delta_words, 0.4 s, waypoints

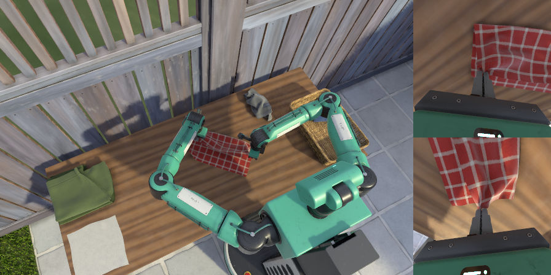R 258 1438 584, -1 100 -1, 31 1 95, 1. L -44 1425 673, 0 100 -1, 94 0 -34, 2. Base. Camera 2326, 1 90 43, 100 -1 0

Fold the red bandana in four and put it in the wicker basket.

R left 9 down 22 near 25 tipaway 0 open 1 L left 11 down 27 near 29 tipaway 0 open 1 B500500500
